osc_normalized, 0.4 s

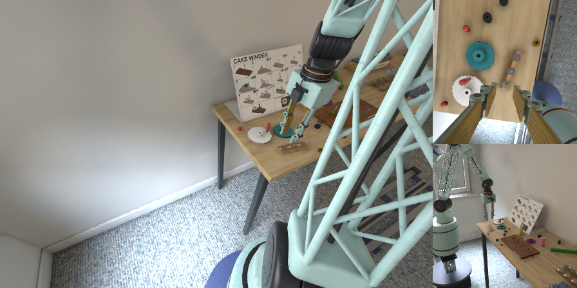R 392 -332 100, 1 2 -100, -100 1 -1, 42. Base. Camera 51 174 608, 61 -31 -73, -46 -89 0

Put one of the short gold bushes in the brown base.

[-0.310, -0.479, -0.088, 0.000, 0.000, 0.000, 0.52, 0.000, 0.000, 0.000]
